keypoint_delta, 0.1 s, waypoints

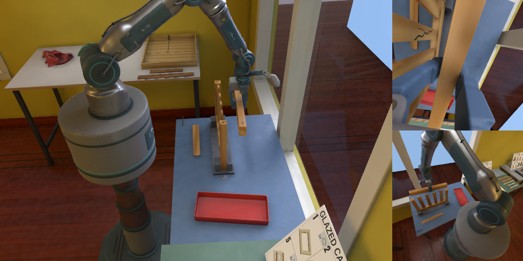R 166 858 1204, 2 100 1, 100 -2 -3, 29. Camera 1119, -4 64 77, 100 6 0

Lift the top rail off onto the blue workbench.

R514587504539499506480499506
